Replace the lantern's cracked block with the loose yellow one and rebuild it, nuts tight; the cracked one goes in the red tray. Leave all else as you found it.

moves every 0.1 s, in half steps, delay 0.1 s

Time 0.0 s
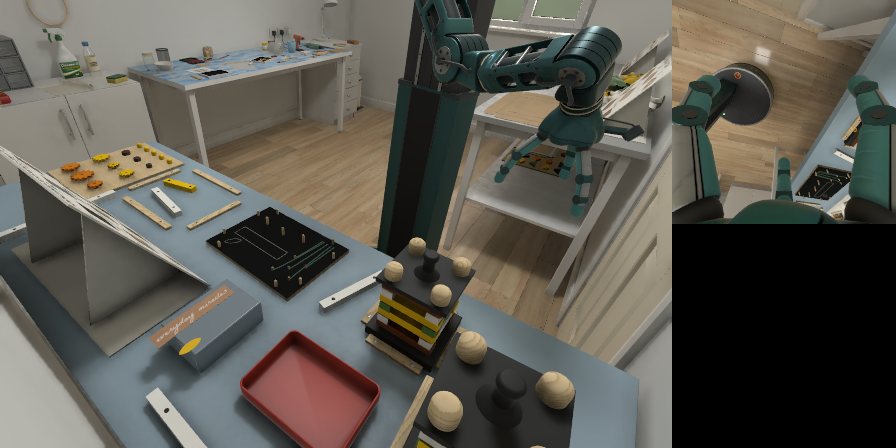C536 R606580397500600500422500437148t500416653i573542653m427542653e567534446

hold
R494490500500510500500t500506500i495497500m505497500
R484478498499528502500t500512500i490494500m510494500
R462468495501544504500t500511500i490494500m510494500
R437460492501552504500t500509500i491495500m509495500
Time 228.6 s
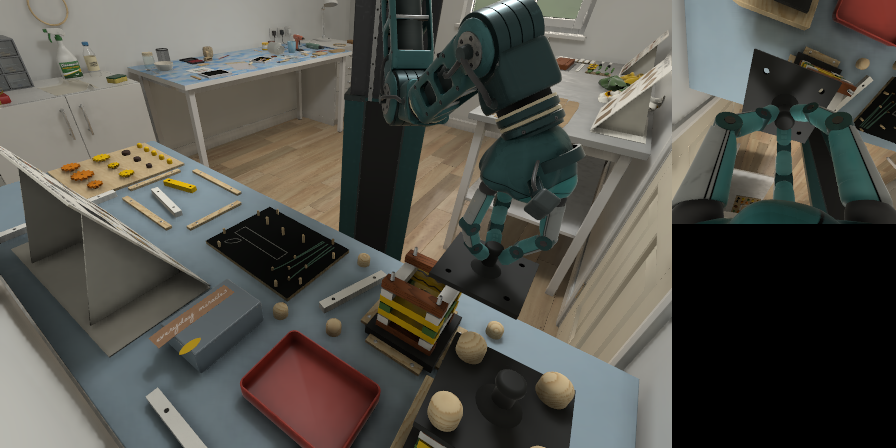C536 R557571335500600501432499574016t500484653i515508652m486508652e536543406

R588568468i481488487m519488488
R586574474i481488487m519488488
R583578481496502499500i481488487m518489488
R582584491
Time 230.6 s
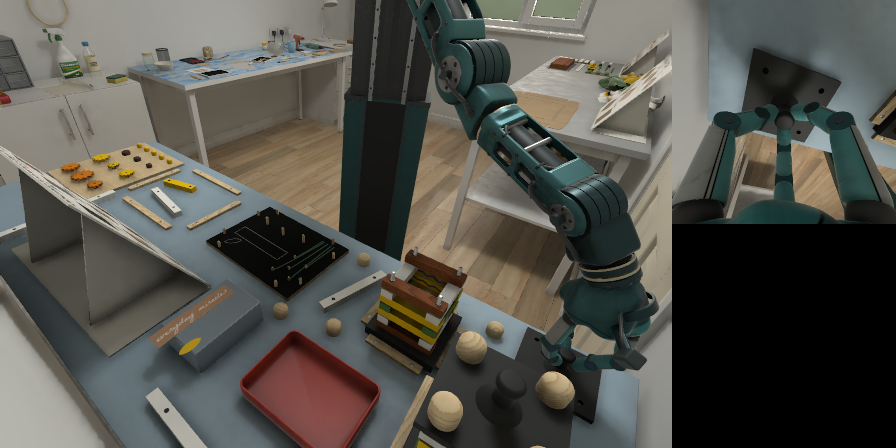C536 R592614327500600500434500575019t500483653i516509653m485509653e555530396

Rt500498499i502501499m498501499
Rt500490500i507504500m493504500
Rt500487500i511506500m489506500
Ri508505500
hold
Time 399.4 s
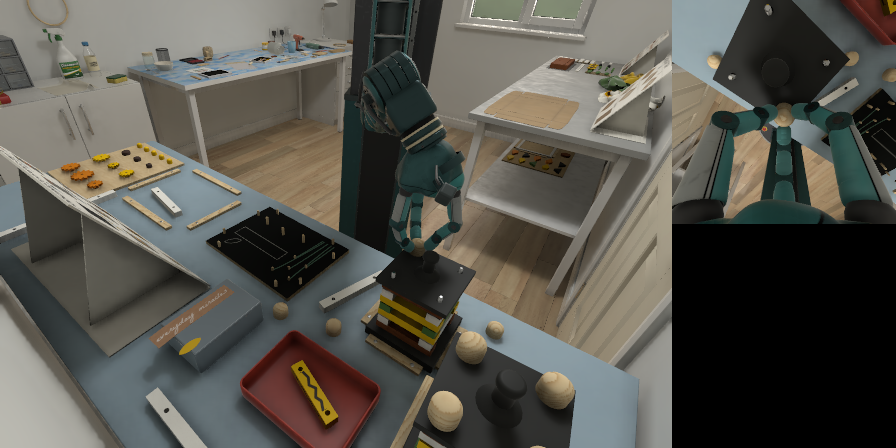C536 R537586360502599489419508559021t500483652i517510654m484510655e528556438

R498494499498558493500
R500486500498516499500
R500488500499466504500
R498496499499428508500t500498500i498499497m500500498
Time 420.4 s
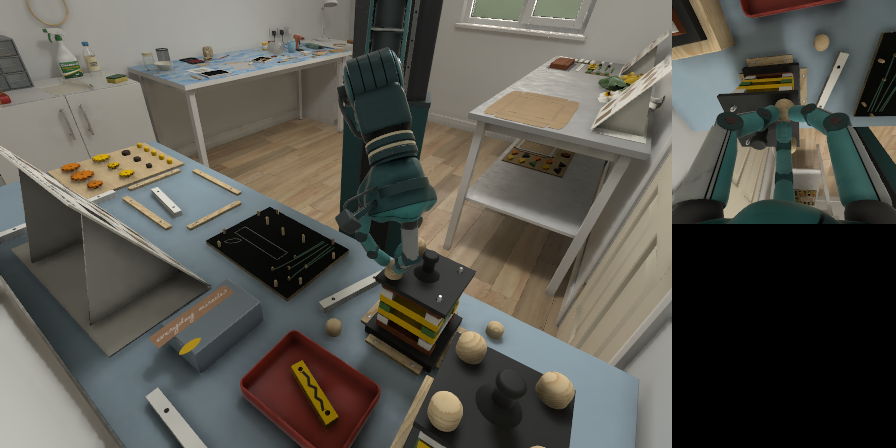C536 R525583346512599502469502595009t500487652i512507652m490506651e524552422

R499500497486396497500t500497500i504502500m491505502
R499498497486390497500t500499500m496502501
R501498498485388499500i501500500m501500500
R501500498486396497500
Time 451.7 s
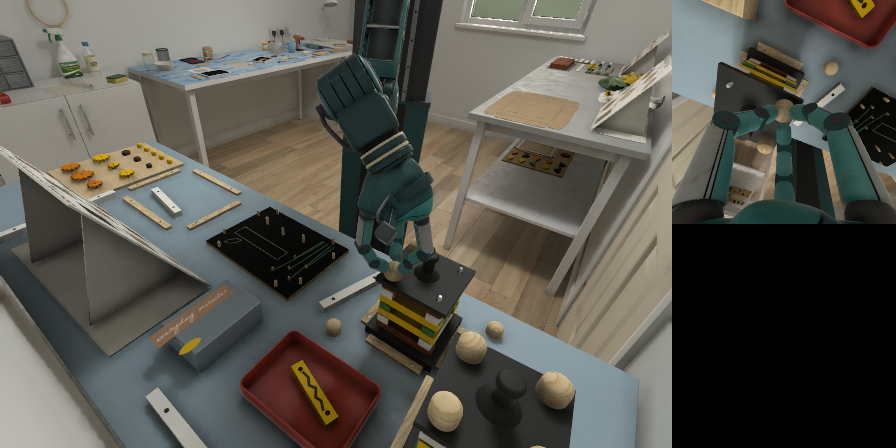C536 R525584346511599502422508563018t500482652i514508653m485509652e521550418

R501500498486396497500i499500499m502499500
R503508499492436497500t500502499
R503516499498486499500
R500514500506544500500m502499500
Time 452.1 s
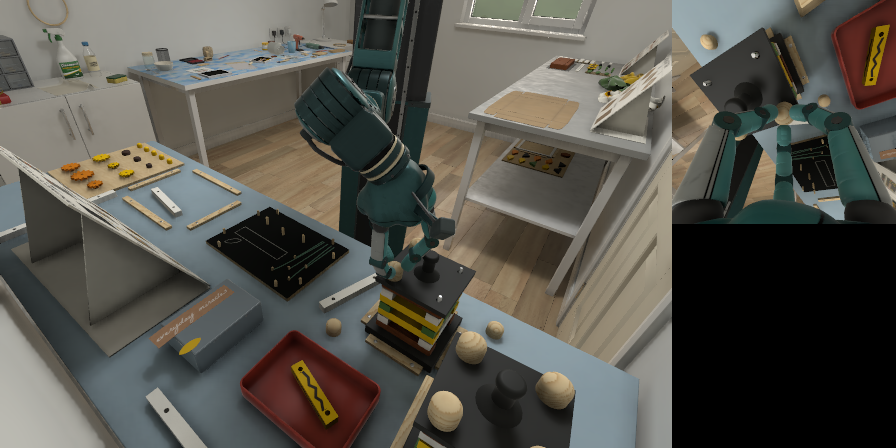C536 R525585345512599501401512508017t500483653i514508653m484509652e517544408

R499510502512588502500t500502500m504498500
R502510501514608503500t500503500i498499500m505497500
R503510499514614503500t500505499i497498499m506496500
R502510501513614500500t500506499i495497499m507496499
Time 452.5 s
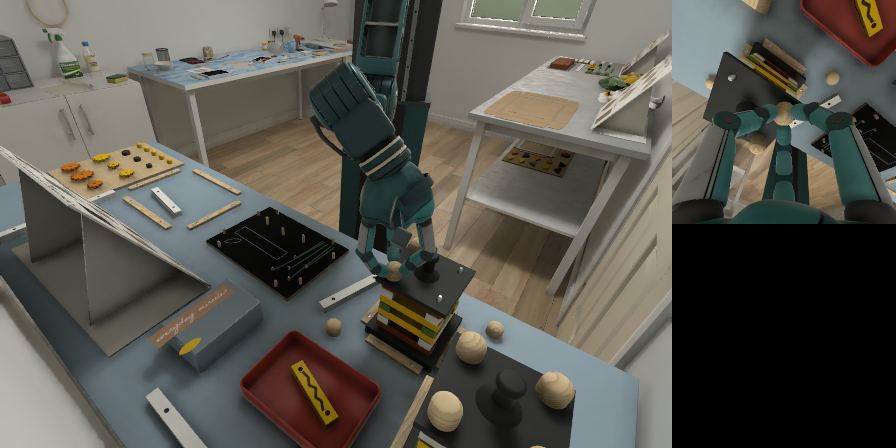C536 R525586345512599502424508565018t500483653i516509653m485509653e520548415

R503508499510606502500t500506498i493496498m509495497
R501500498508568501500t500506497i492495497m509495495
R499492497502518501500
R499494497496460501500
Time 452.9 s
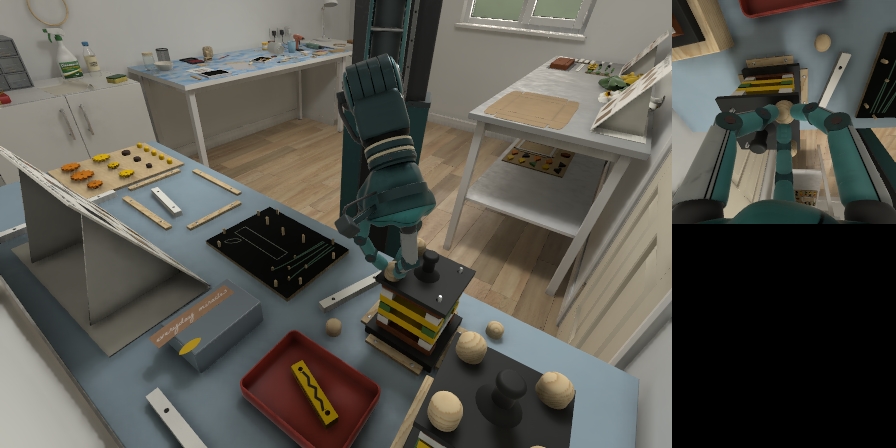C536 R525585345513599502474501597015t500485653i514508653m487508653e524552422

R498498499489414500500t500497501i500500499m497501499
R498500499485394499500t500492503i502501499m494504501
R499500497484390496500t500488504m491505501
R499500496486390497500t500491503i503502500m497502501
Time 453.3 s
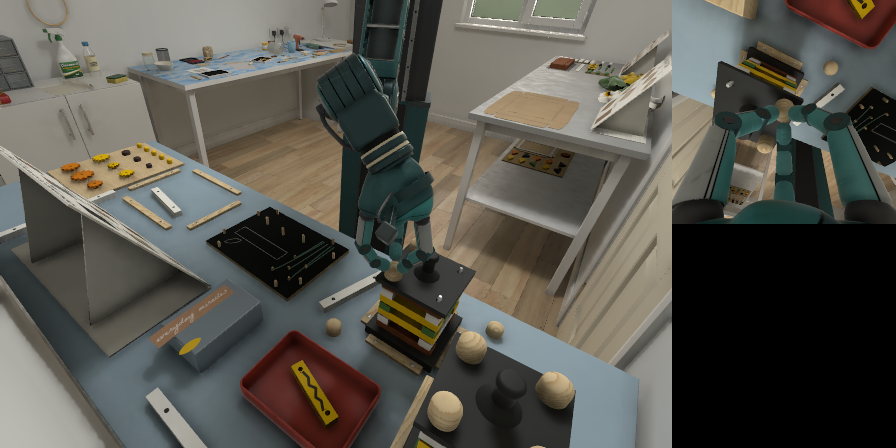C536 R525584346511599502422508562016t500483653i513508652m486508652e521549417

R499498496488398498500t500500501i501500500m501499500
R501498498492436497500t500505498
Rt500507498i499499501
Rm502499500
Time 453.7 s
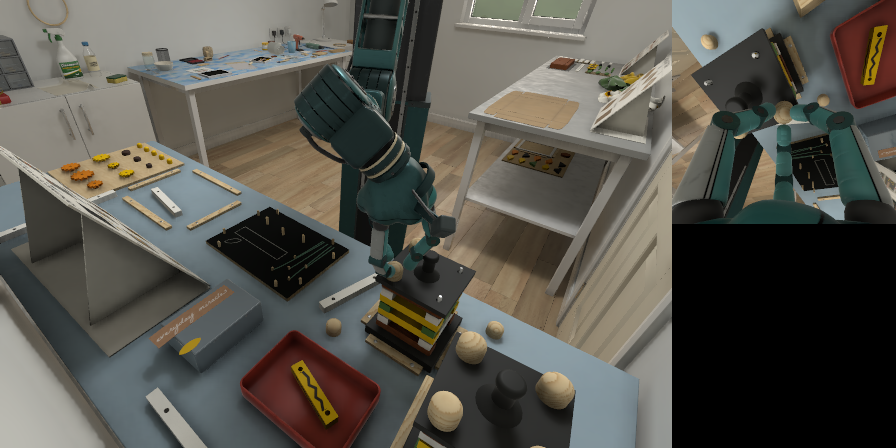C536 R525584345512599501401512507019t500481654i515509652m485509652e517544408

R500498500500500500500
R500500500
hold
R500502500
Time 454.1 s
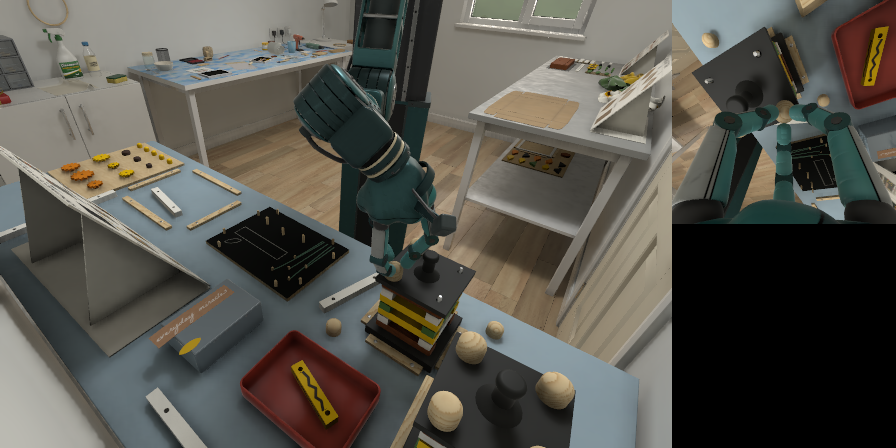C536 R525584345512599501401512507015t500484653i514508653m486508652e517544408

R500510500
R502518501500508500500
R502514501504542501500
R502512501510578502500t500501499i500500499
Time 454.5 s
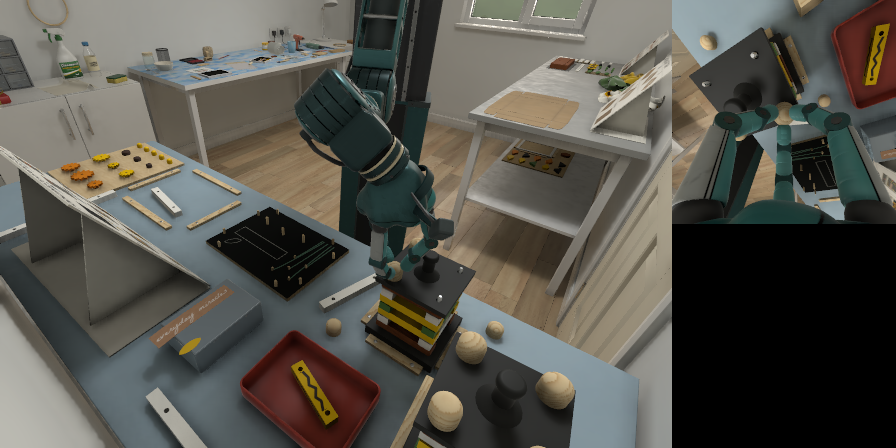C536 R525585345512599501401512509016t500484653i514508653m486508652e517544408

R502512501513596500500m501499501
R503512499513600500500t500502498i498499499m502499501
R502510501513600500500t500503498m503498501
R502508501512594502500t500503499i497498500m505497500
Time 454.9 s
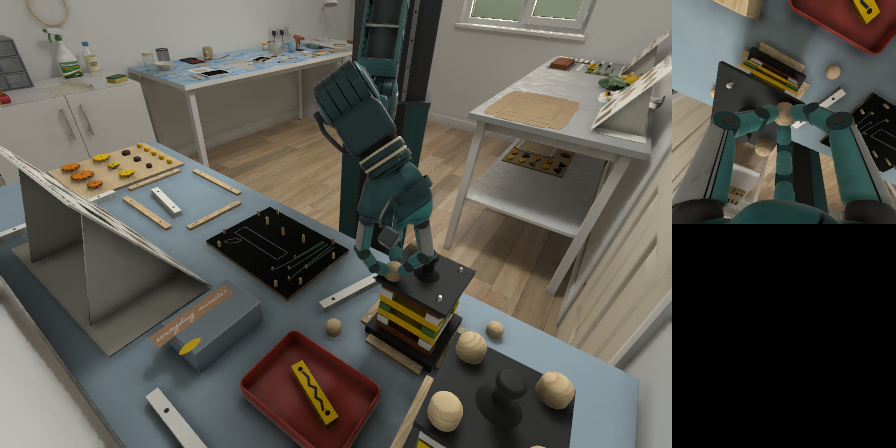C536 R525586345512599501433507574018t500484652i515509652m484509654e520549417

R501500498508560501500
R501492498502516501500
R499492497496464501500t500500501i498499499m501499497
R498496499490422498500i498499499
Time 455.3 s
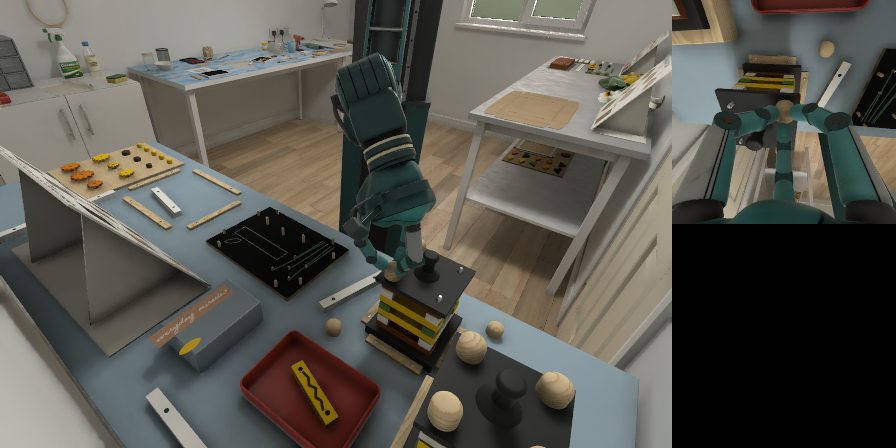C536 R525584345512599502458503591014t500485652i514508653m486508654e523551421

R498498499488404498500i499499499m497502497
R498500499488402498500m498501498
R501500498488402498500i501500500m499500500
R501502498488408498500
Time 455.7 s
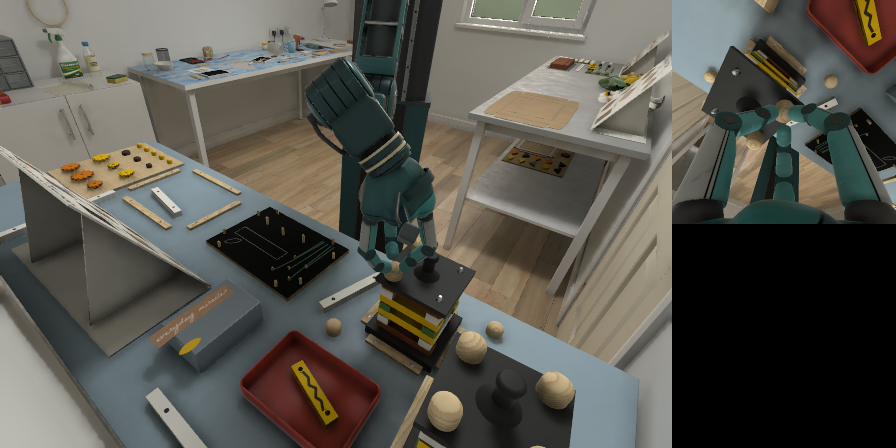C536 R525584345512599502409510541015t500484653i513507652m485509651e519548414

R503510499492442499500m501499502
R502516501498486499500
R502514501506538500500t500500499
R500512500510580502500t500501499i500500501m503498501
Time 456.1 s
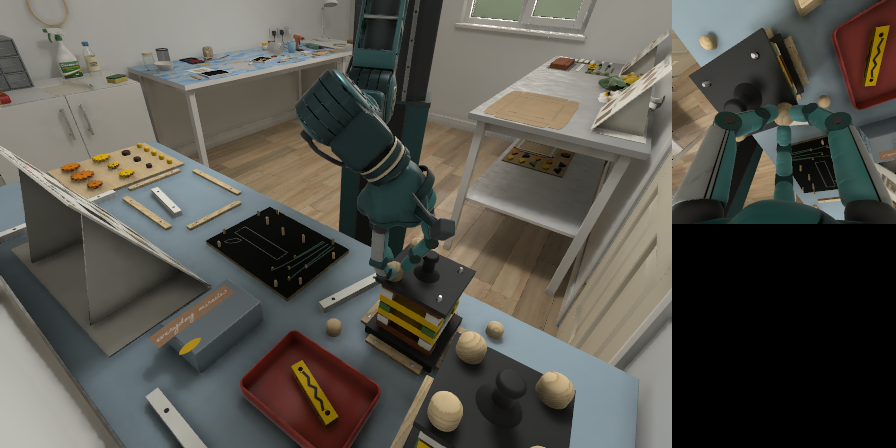C536 R525585345512599501401512512017t500483653i514508652m485509653e517544408

R500510500513598500500t500502498m504497500
R502510501513602500500t500503499i499499501m506497500
R503510499512602502500t500504499i497498500m506496499
R503508499512596502500t500505499i495497498m507496497
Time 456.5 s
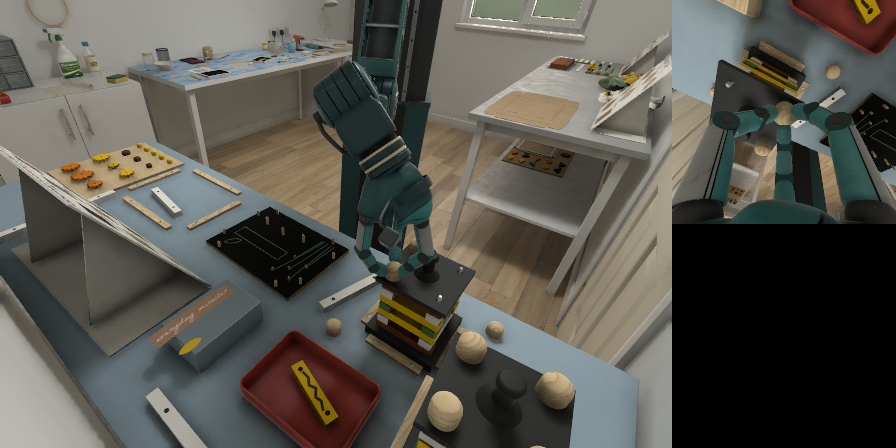C536 R525586345512599502426508567018t500483652i516509654m485508654e520549417

R501500498506560500500
R499492497500516500500
R499492497496466501500t500501500i498499498m500500499
R499496497489424500500i497498497m499501498
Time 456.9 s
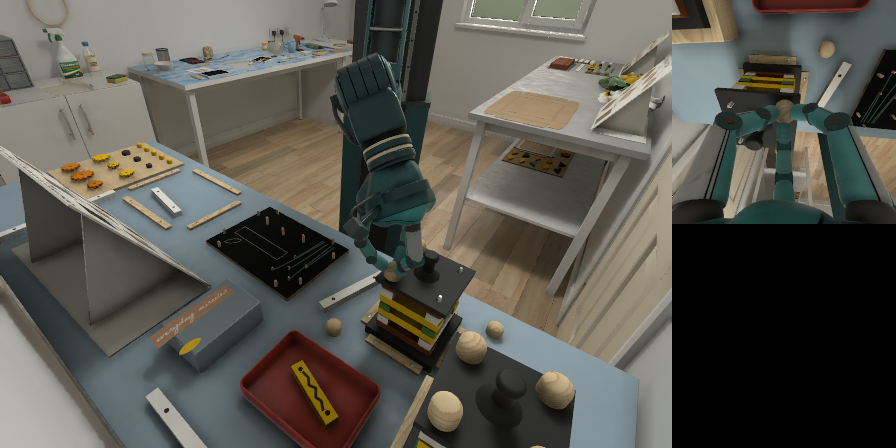C536 R525584345512599502457504590012t500486652i514508653m488507653e523551421

R498500499488406498500t500497501i499499498m496503499
R498500499488402498500t500499500i500500499m495503499
R501500498488400498500i501501501m498501501
R501500498488408498500m501500501
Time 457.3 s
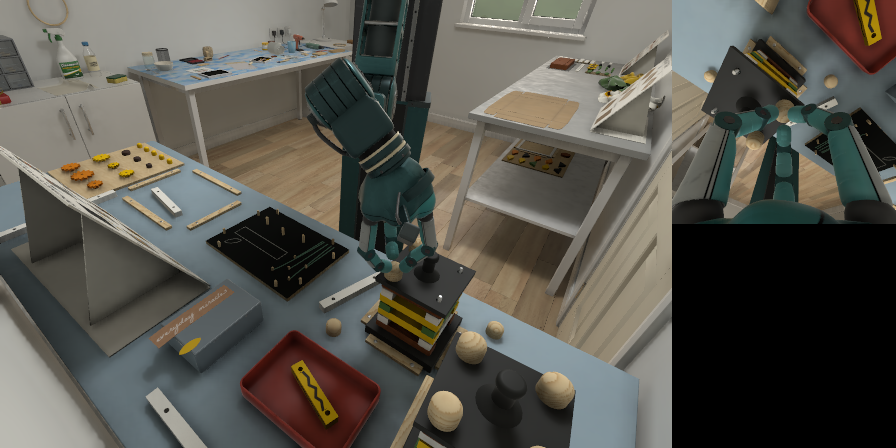C536 R525584345512599502413509549015t500484653i512507651m485509651e519548414

R501508498492444497500
R502518501498488499500
R502514501506538502500m502499500
R502510501512578502500i500500501m503498501
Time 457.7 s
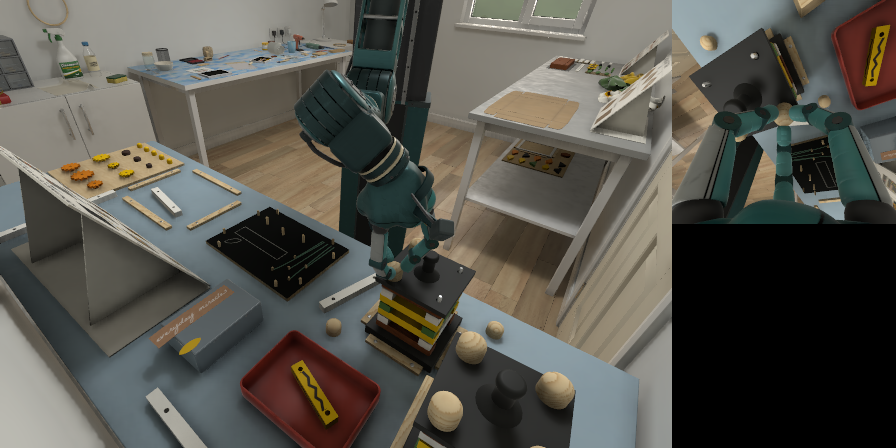C536 R525586345512599501401512512017t500484653i514508652m485509652e517544408

R502510501513598500500m504498501
R502510501513602500500i499500502m505497501
R502510501512602502500t500502500
R503510499512596502500t500503500i497498500m506497499
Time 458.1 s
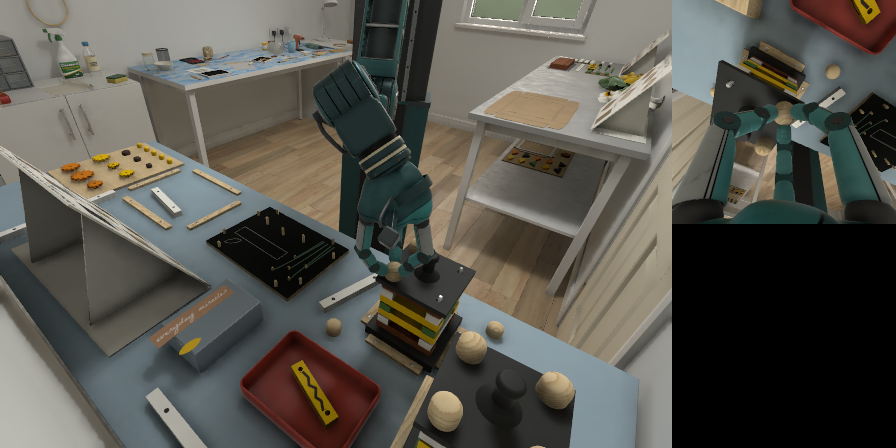C536 R525585345512599502432507573018t500483653i515509654m486508654e520549417

R501502498506560500500t500504499i495497497m506497496
R501494498500516500500
R499494497496466501500t500501499i497498497m500500498
R499496497489424500500t500501498i498499497m498501498
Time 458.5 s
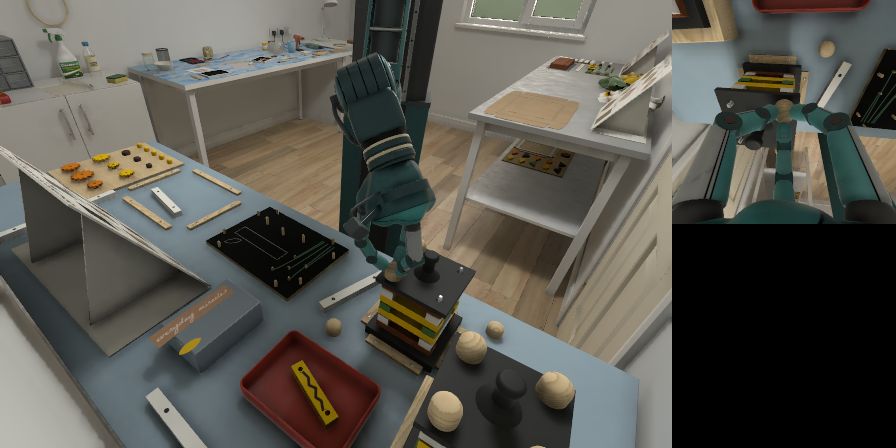C536 R525584345512599502457504590013t500485653i514508653m489506652e523551421

R499498497487406500500i499499497m494503499
R498500499488402498500t500499500i501500500m496502501
R498500499488402498500m499501502
R501502498488408498500i502501502
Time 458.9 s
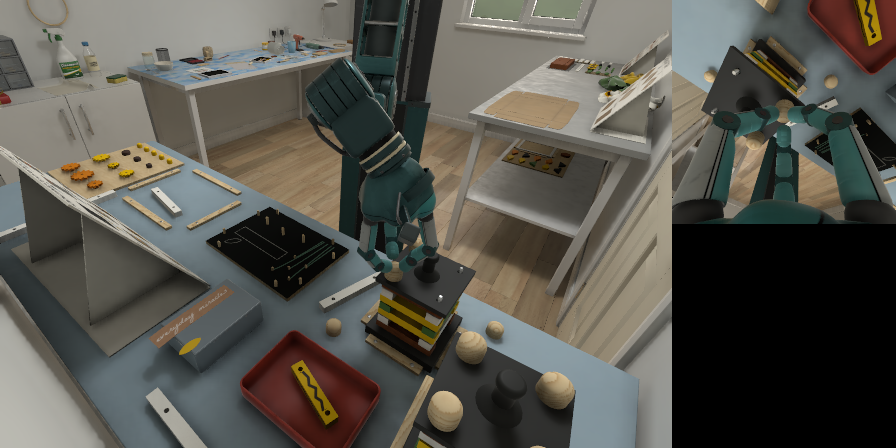C536 R525584345512599502409510541016t500484652i513507651m484509652e519548414

R503510499492442497500m502499500
R503516499498486499500
R502514501506540502500m502499500
R501510503512580502500t500501501i500500501m503498500
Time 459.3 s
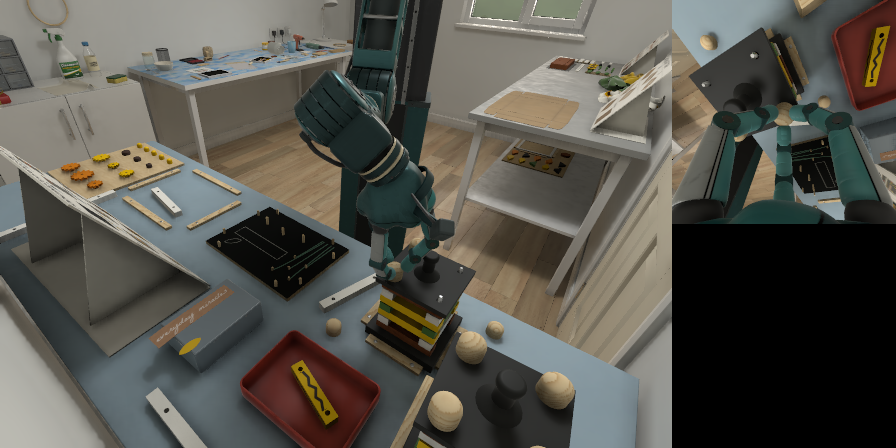C536 R525586345512599501401512512017t500483652i514508652m485509652e517544408

R502510501513598500500t500502501i499499501m505497500
R501508498512602502500t500504500i496498500m506496499
R501508498512602502500t500506499i493496499m508496498
R501506498510594502500t500508497i491495497m509495496
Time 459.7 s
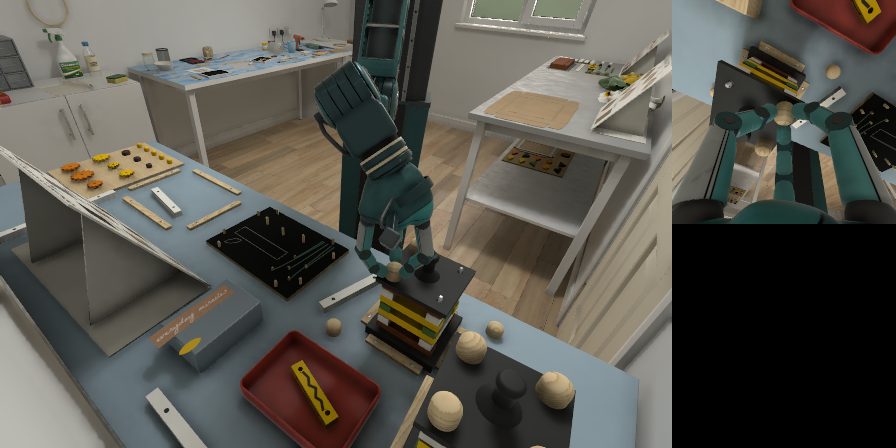C536 R525586345512599502426508567020t500482654i517510654m485509654e520549417

R498498499506562500500t500509496i489494495m510494494
R498490499502518501500
R498492499496466501500
R498498499490424498500t500497500i501500499m497501501
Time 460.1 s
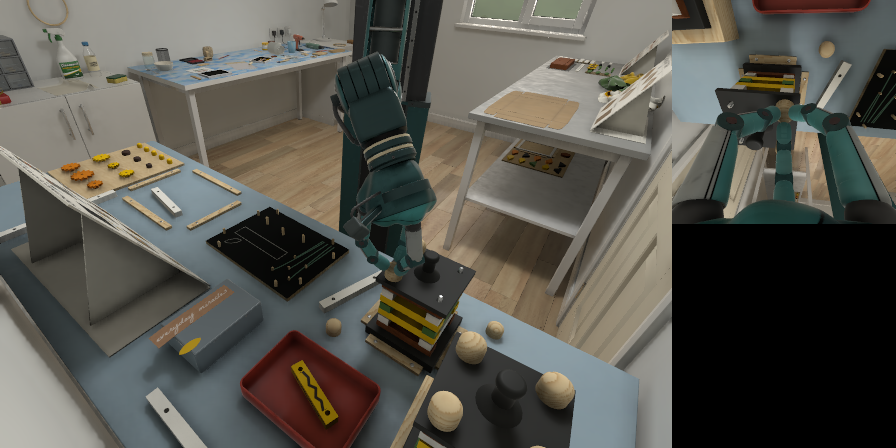C536 R525584345512599502457503590009t500489651i513507653m489506651e523551421

R499500497487406500500t500490503i503501499m493504503
R501500498487402500500t500485503i505503499m489506504
R501500498488402498500t500495501i503502500m496502501
R499500497488408498500t500503499i500500501m501499499
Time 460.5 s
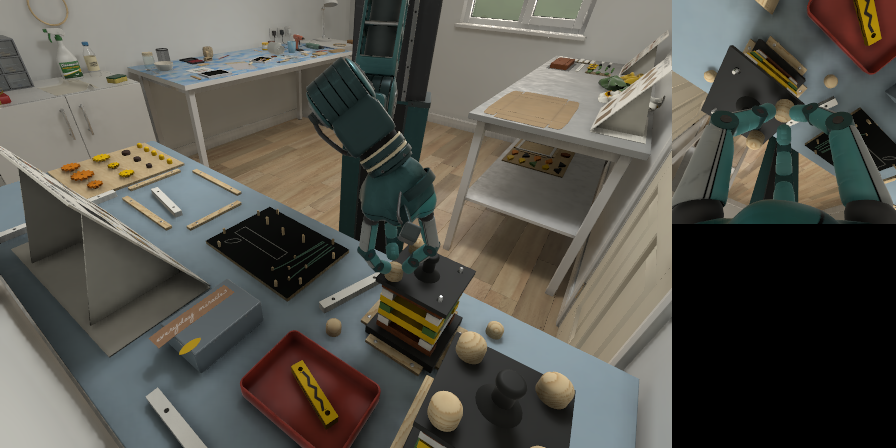C536 R525584345511599501413509549020t500480653i514508652m484509653e519548414

R499498497492444497500m504498499
R500498500498480499500t500505499m503498499
hold
hold
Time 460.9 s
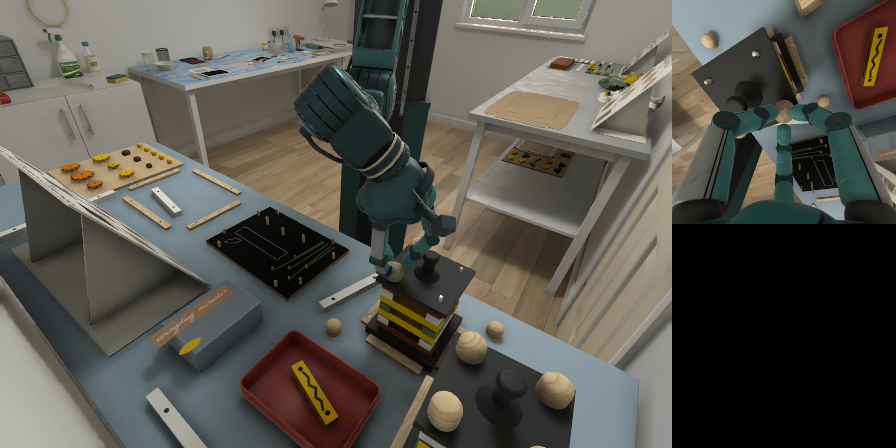C536 R525584345512599501401512507017t500483652i514508653m485508653e517544408

R504494499500520511500t500497500i502501500m498501500
R507492498501538520500t500491500i507504500m493504500
R506504500500534517500t500490500i508505500m492505500
R504518501498518510500
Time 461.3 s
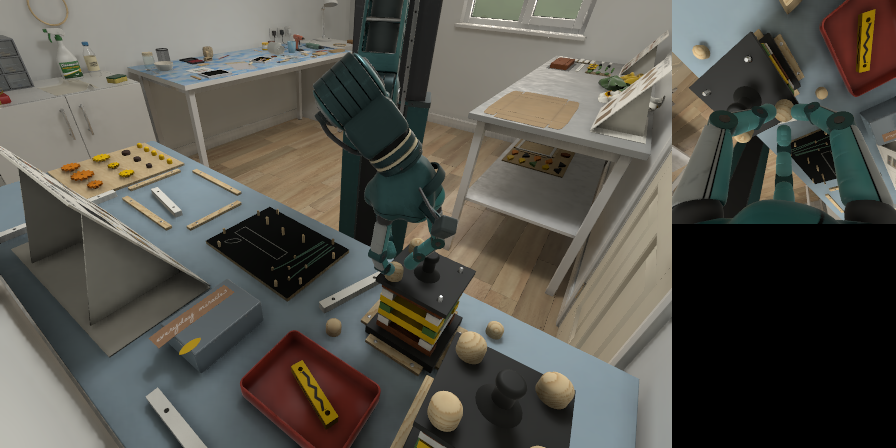C536 R526583345503600500403503524025t500479652i517510653m482510653e519545410

R499526502500508506500
R498524499
R500514500
hold
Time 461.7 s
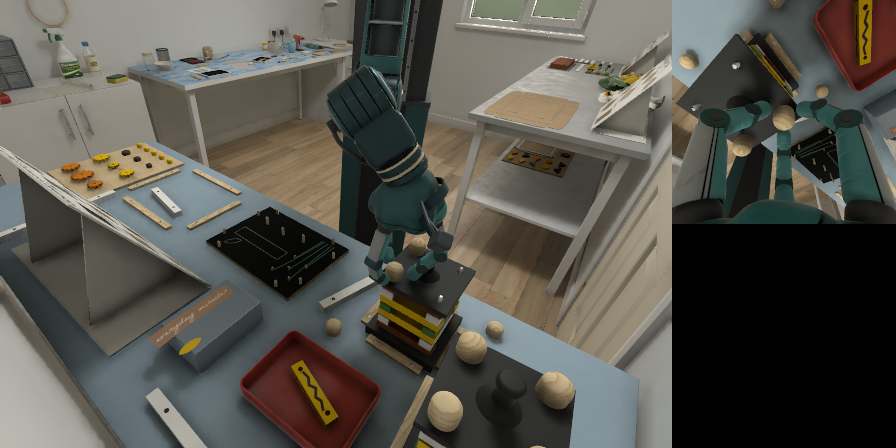C536 R526588345499600500404499529035t500474652i522513653m478513653e521547413

R500500500
R500500500
Rt500502500i497498500m503498500
Rt500508500i495497500m505497500
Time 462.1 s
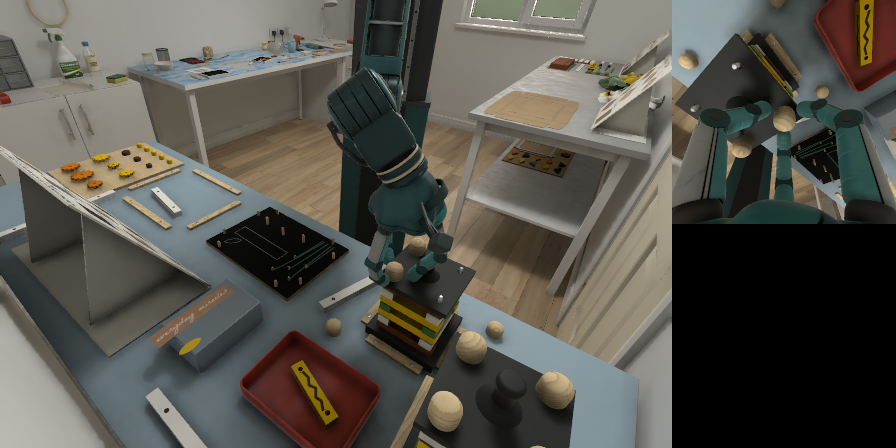C536 R526588345499600500404499529036t500474652i522513653m478513653e521547413

Rt500510500
Rt500505500i495497500m505497500
Rt500499500i495497500m505497500
Rt500506497i492495496m508495496
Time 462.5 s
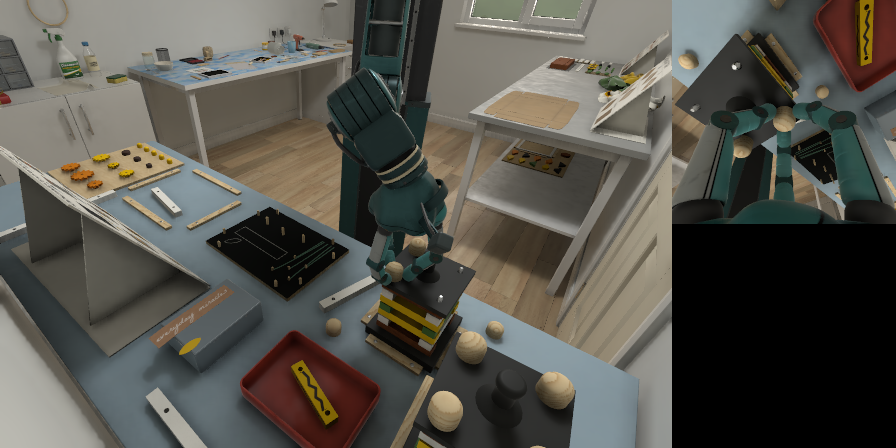C536 R526588345500600500404499529024t500481653i518510653m482511653e521547413

Rt500518491i479488487m521488487
Rt500528484i468482475m532481475
R500500500500506500500t500529483i467480473m534480473
R500498500500542500500
R500498500500580500500m533481474
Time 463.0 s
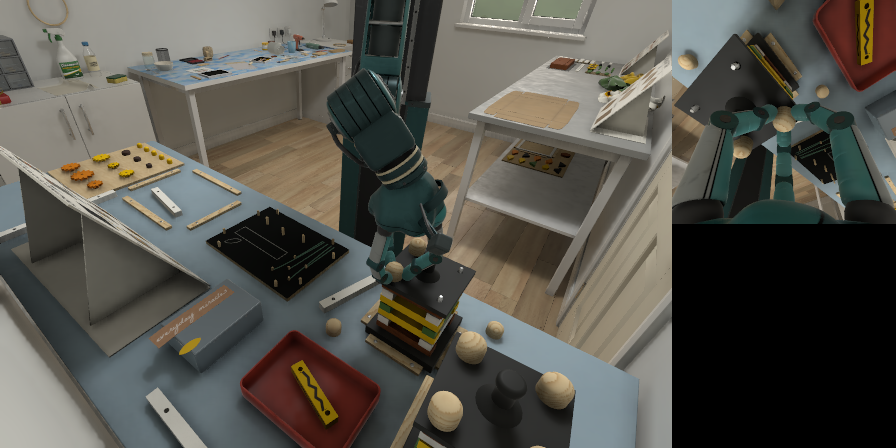C536 R526589345500600500404499530020t500482652i516509652m484509652e521547413

R500498500498596499500
R500498500498600499500
R502498501500602500500
R503498499499594502500
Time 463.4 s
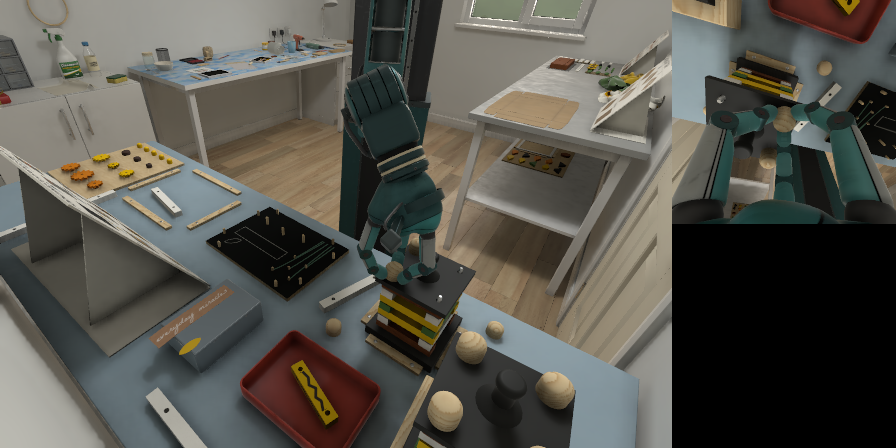C536 R526589345500600501444500583019t500483651i516509652m484509652e525552421

R501498498497560501500
R501498498
hold
R501500498500502500500
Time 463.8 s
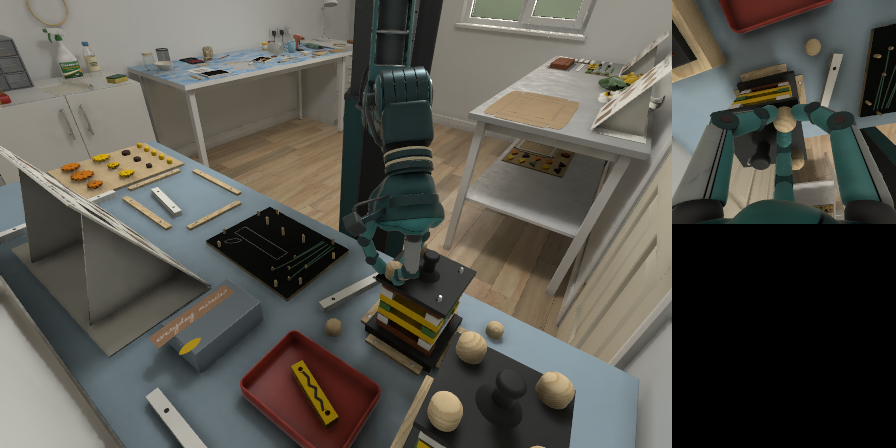C536 R526588345500600500485500599019t500483651i516509652m484509652e527553425

hold
Rt500520489i474485482m527484482
Rt500507497i490494495m510494495
Rt500499500i500500501m499500500
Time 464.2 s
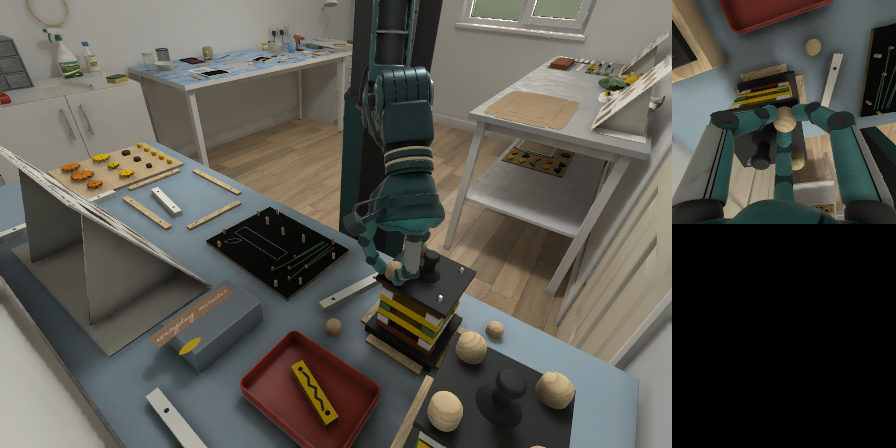C536 R526588345500600500485500599020t500483651i516509652m484510652e527553425

Rt500499500i501500500
Rt500498500i501500500m499501500
R502500501t500498500i501500499m499501500
Rt500494500i504502499m496502499
Rt500493500i505503499m495503499
